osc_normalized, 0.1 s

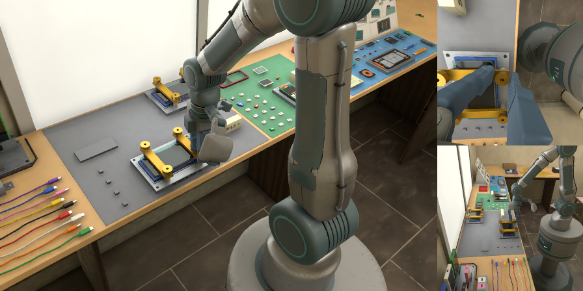R 350 -153 57, -4 4 -100, -78 63 6, 31. Base. Camera 22 474 760, 30 -67 -68, -88 -47 6

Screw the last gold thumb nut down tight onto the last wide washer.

[-0.006, -0.018, 0.000, 0.005, -0.003, 0.355, 0.30, 0.000, 0.000, 0.000]
